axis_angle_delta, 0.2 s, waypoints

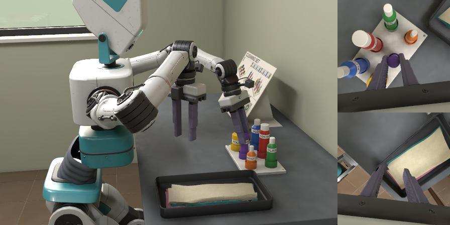R 292 -288 182, 0 0 -100, 64 -77 0, 48. L 533 -130 86, 23 -22 -95, -71 -71 -1, 27. Base. Camera 105 -1472 654, 11 94 -32, 99 -12 -2

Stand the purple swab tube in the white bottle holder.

left position: 0.0 0.0 -0.6; rotation: -0.65 -0.20 0.73 0.1; gripper: 2.2
base: 0.0 0.0 0.0
